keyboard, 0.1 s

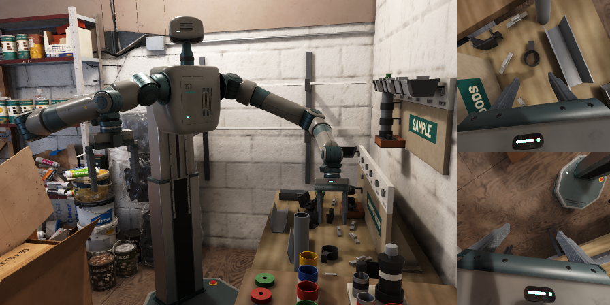R -371 298 1131, 0 100 0, 74 0 67, 128. L 383 529 1333, -7 94 -32, -88 9 46, 78. Base. Camera 640, -1 18 98, 100 3 0

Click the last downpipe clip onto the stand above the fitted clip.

L> a5 f10 s12 q3 j2
